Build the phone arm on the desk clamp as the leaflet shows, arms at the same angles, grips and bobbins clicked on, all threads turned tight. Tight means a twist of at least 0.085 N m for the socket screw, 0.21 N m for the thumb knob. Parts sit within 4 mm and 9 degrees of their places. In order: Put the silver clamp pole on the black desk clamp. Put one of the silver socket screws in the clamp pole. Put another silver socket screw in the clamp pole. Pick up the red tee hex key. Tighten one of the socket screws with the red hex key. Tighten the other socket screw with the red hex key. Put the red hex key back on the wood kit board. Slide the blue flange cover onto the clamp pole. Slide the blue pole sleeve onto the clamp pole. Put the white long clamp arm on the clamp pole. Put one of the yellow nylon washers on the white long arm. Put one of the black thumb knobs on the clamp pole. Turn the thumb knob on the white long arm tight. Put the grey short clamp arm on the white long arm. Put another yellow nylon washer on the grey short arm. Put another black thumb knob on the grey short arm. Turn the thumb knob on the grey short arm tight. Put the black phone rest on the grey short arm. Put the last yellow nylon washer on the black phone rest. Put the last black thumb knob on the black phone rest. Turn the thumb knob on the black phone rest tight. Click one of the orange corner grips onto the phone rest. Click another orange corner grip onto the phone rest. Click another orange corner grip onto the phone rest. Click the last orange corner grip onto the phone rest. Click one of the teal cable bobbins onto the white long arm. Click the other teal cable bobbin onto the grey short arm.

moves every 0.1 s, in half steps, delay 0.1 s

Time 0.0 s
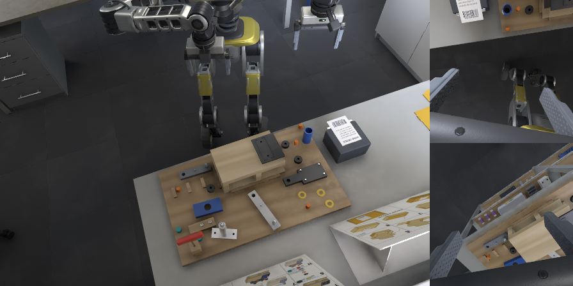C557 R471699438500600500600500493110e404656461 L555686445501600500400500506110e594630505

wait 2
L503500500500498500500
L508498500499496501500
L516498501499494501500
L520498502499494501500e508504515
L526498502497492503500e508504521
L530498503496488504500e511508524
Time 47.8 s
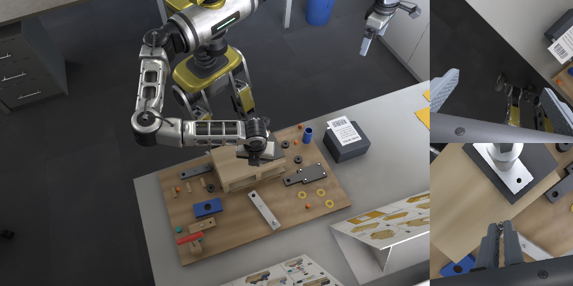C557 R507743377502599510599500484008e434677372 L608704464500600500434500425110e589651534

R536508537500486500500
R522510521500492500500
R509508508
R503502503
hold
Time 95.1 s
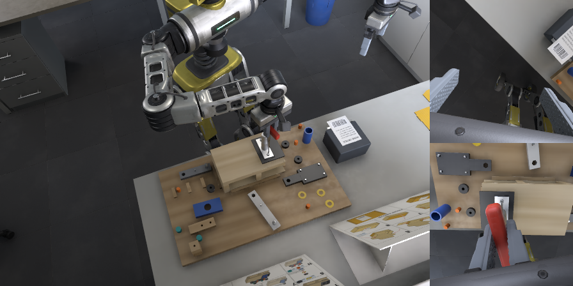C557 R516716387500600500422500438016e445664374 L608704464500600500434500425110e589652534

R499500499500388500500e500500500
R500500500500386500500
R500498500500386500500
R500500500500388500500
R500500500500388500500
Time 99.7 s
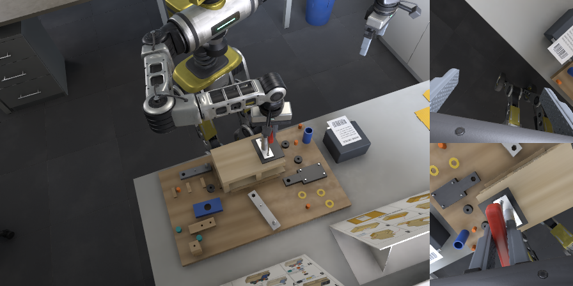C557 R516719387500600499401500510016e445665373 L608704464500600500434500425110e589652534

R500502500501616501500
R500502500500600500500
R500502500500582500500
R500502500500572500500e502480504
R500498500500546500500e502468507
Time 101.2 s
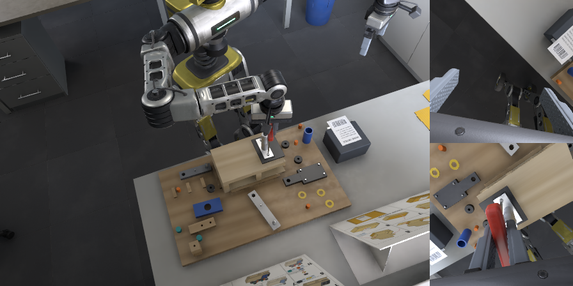C557 R516716387500600500400500493016e445660374 L608704464500600500434500425110e589652534

R500500500500386500500
R500500500500388500500
R500500500500388500500
R500500500500388500500e499506499
R500500500500386500500
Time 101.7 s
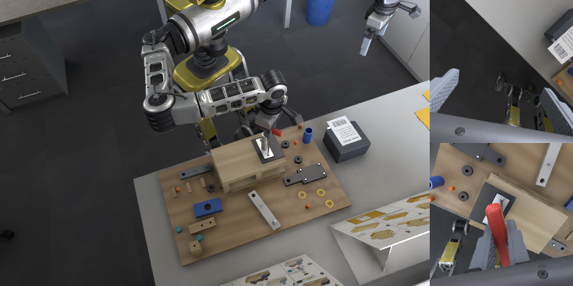C557 R516716387500600500457500410016e445663374 L608704464500600500434500425110e589652534

R500500500500386500500
R500500500500388500500
R500500500500388500500
R500500500500386500500e500502500
R500500500501386501500
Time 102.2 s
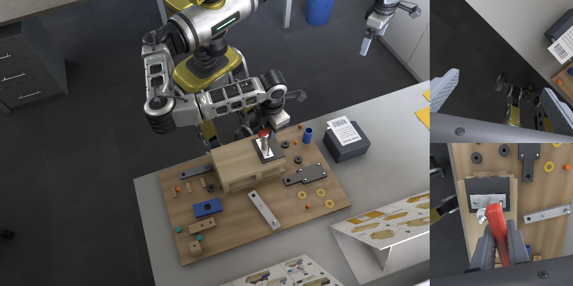C557 R516716387500600500557500418016e445666373 L608704464500600500434500425110e589652534

R500498500501388501500
R500500500500388500500
R500500500500388500500
R499500501500386500500
R500500500500386500500e500500500
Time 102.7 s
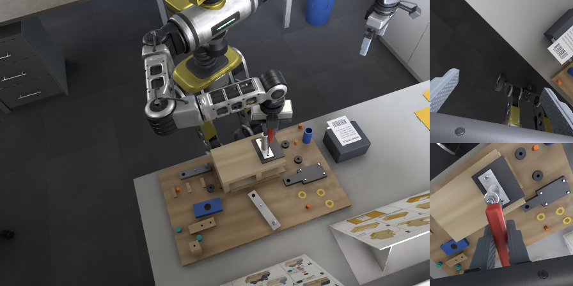C557 R516716387500600500600500509016e446667373 L608704464500600500434500425110e589652534

R500500500500388500500
R500498500500390500500
R500500500500420500500
R500500500500464500500
hold
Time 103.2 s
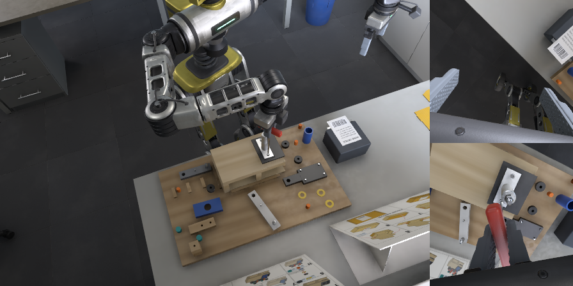C557 R516716387500600500556500583016e446668373 L608704464500600500434500425110e589652534

R500500500
hold
R500502500
R500506500
R500510500
R500512500
R500510500
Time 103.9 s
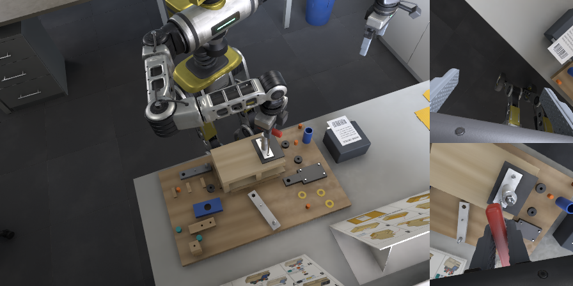C557 R516717387500600500556500583016e446669373 L608704464500600500434500425110e589652534

R500506500500502500500
R500504500500536500500
R500502500500582500500
R500502500501610501500
R500502500501618501500e497492500
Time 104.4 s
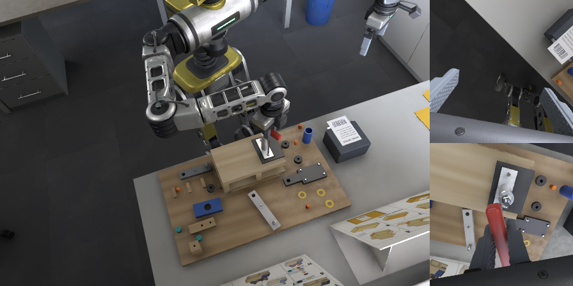C557 R516719387500600500577500563016e446670373 L608704464500600500434500425110e589652534

R500502500500618500500
R499502501500618500500
R499502501500620500500
R500502500500620500500
R500502500500618500500e501490501
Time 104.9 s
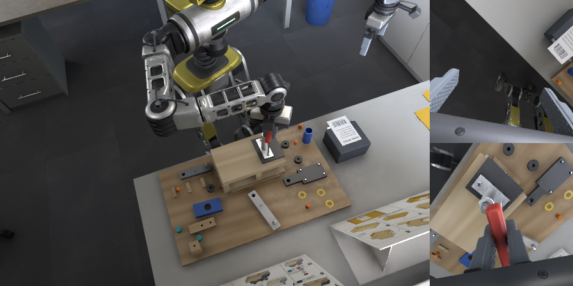C557 R516719387500600500591500460016e445668373 L608704464500600500434500425110e589652534

R500502500500618500500
R500502500500618500500
R500502500501620499500
R500502500501620499500
R500502500500618500500
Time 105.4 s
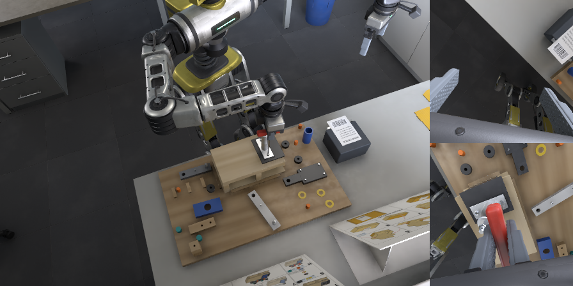C557 R516719387500600500505500400016e445667373 L608704464500600500434500425110e589652534

R500502500501618501500e501490501
R500502500501620501500
R500502500500620500500
R500502500500618500500
R500502500500618500500
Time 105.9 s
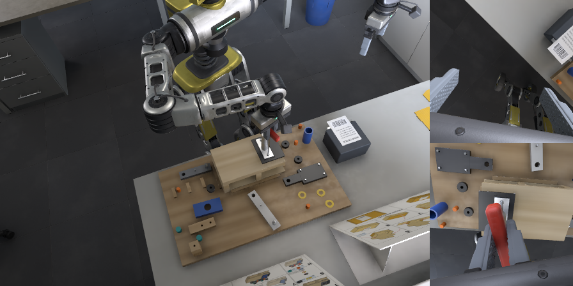C557 R516719387501600500413500452016e445665373 L608704464500600500434500425110e589652534

R500502500500618500500e503486503
R500502500500618500500
R500502500501620501500
R500502500501614501500
R500502500500608500500
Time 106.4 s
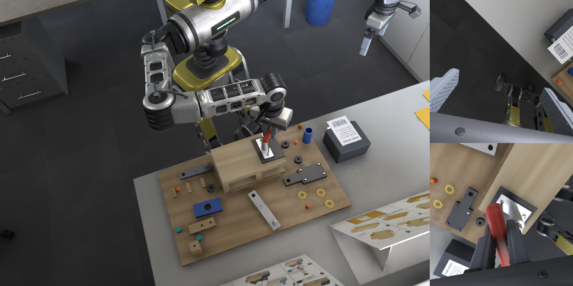C557 R516719387500600499417500556016e445662374 L608704464500600500434500425110e589652534

R499500501500582500500e500474506
R500496500500536500500
R500490500500492500500
R500482500500462500500
R500482500500438500500
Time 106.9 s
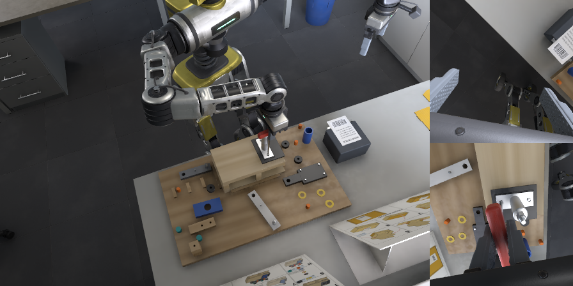C557 R516719387500600500457500590016e445658375 L608704464500600500434500425110e589652534

R500492500500412500500
R500500500500394500500
R500500500500388500500
R500500500500388500500e499504499
R501500499500388500500
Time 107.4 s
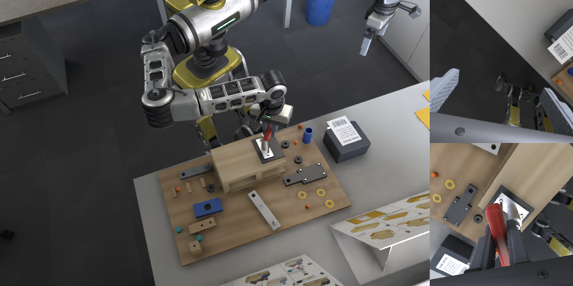C557 R516716387500600500405500530016e445660374 L608704464500600500434500425110e589652534

R500500500500386500500
R500500500500386500500
R500500500500386500500
R500500500500386500500
R500500500500386500500
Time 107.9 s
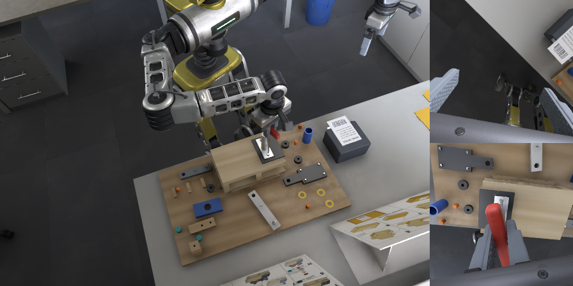C557 R516717387500600500420500440016e445663374 L608704464500600500434500425110e589652534

R500500500500388500500e496504499
R500498500501388499500
R500498500500386500500
R500500500500408500500
R500502500500452500500
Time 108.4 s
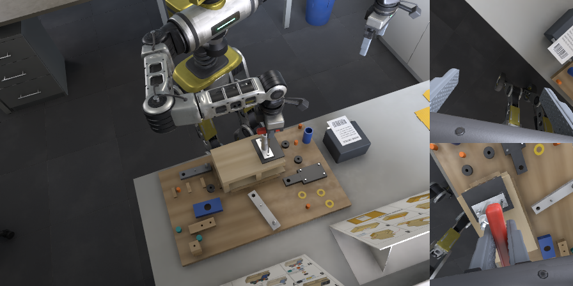C557 R516716387500600500524500403016e445665373 L608704464500600500434500425110e589652534

R500500500
R500500500500498500500
hold
hold
R500502500500500500508
R500506500
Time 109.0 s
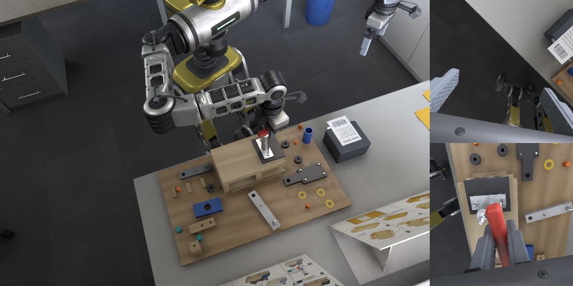C557 R516717387500600500544500410016e445665373 L608704464500600500434500425110e589652534

R501510499
R501510499
R500508500
R499506501500506500500
R500504500500542500500
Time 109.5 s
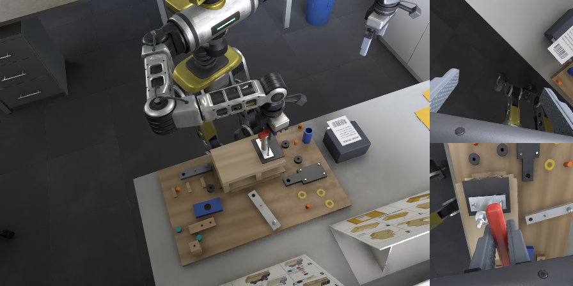C557 R516719387500600500544500410016e445666373 L608704464500600500434500425110e589652534

R500502500500580500500
R500502500500598500500e501490501
R499502501500602500500
R499502501500602500500
R500502500500602500500
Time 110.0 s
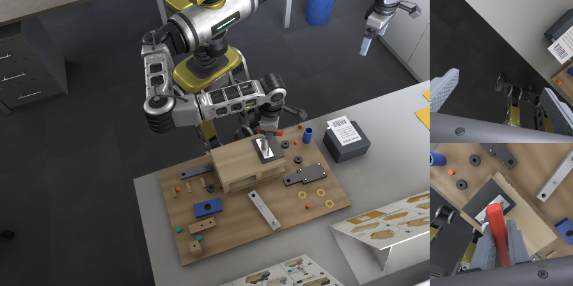C557 R516719387501600500468500405016e445665373 L608704464500600500434500425110e589652534

R500502500501602501500
R500502500501602501500e503488503
R500502500500600500500
R500500500500600500500
R500500500500602500500
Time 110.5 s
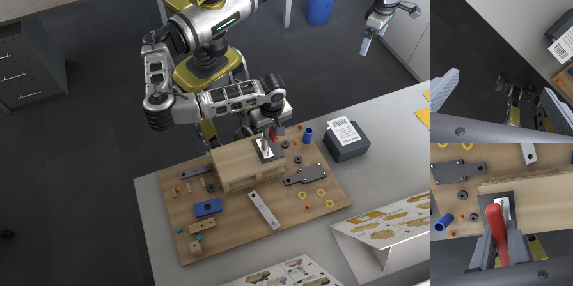C557 R516719387500600500405500470016e445663374 L608704464500600500434500425110e589652534

R500500500500596500500
R500500500500562500500
R500500500500524500508
hold
hold
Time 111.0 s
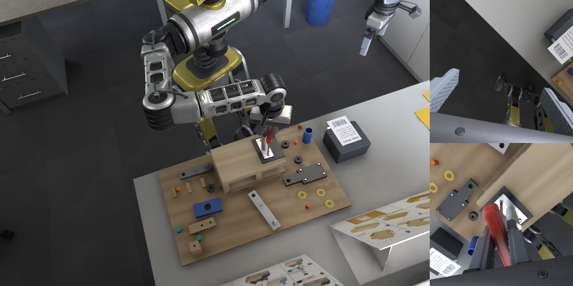C557 R516719387500600500403500524017e445662374 L608704464500600500434500425110e589652534

R500500500500502500500
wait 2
R500500500500474500505
R500500500500452500500
R501494499500464500505
R501488499500486500500
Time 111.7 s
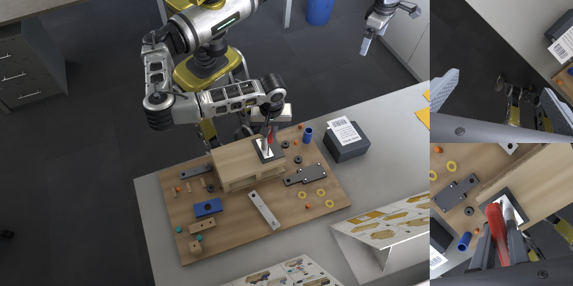C557 R516719387500600500400500503016e445663374 L608704464500600500434500425110e589652534

R500478500500494500500
R499472501500490500500
R494468503500474500500
R490470502500454500500
R486480503500432500500
